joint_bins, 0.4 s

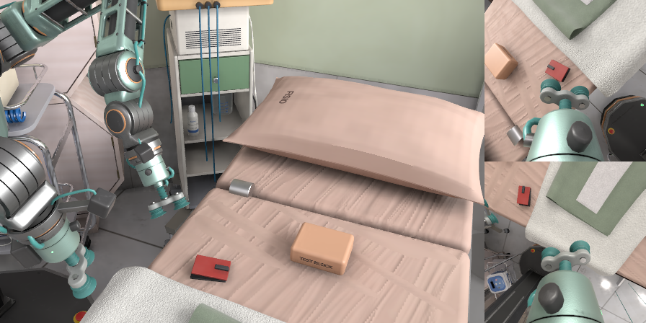R joints 141 17 23 96 17 -37 135, 606 -191 949, 17 25 -95, 63 -77 -9, 40. L joints 123 15 48 110 37 11 117, 583 64 859, 51 -22 -83, -80 -49 -36, 40. Torso joints 559. Camera 982 -534 1432, -33 77 -55, 92 39 0

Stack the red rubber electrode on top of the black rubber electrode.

128 128 128 128 128 128 128 255 136 132 125 161 128 185 142 255 128
